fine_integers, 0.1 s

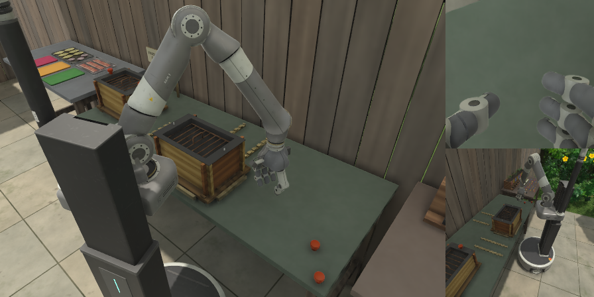R 331 -378 182, -1 1 -100, 62 78 0, 45, tips 0 -35 176, 30 33 178, 0 33 178, -30 33 178. Base. Camera -545 -602 1016, 72 35 -59, 41 -91 -4
33144,-37776,18168,-10364,-29564,-113,4491,0,-3504,17607,3034,3309,17782,0,3317,17787,-3034,3315,17790,0,0,0

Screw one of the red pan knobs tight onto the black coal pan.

31308,-42300,16556,-10916,-29480,-24,4526,0,-3520,17601,3034,3319,17776,0,3298,17843,-3034,3326,17784,-1,0,-1
